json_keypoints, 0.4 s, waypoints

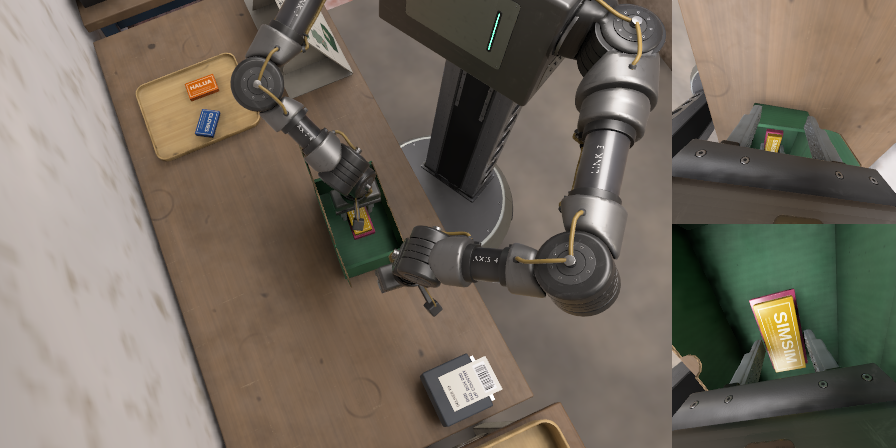R 391 -33 32, 0 0 -100, 85 -52 0, 55. L 494 171 161, 0 -16 -99, 85 -52 9, 61. Base. Camera 760 319 1325, -23 -27 -94, -65 76 -6
{"right": {"points": [391.1, -33.3, 152.2, 358.7, -13.4, 32.3, 423.0, -52.9, 32.1]}, "left": {"points": [493.6, 190.4, 279.5, 528.1, 149.7, 164.7, 459.4, 191.8, 157.6]}, "base": [0.0, 0.0, 0.000]}

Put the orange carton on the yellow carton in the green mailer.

{"right": {"points": [387.2, -39.5, 226.5, 353.7, -18.8, 106.6, 420.2, -59.7, 106.4]}, "left": {"points": [493.5, 190.2, 279.6, 528.0, 149.6, 164.7, 459.3, 191.6, 157.7]}, "base": [0.1, 0.0, 0.000]}
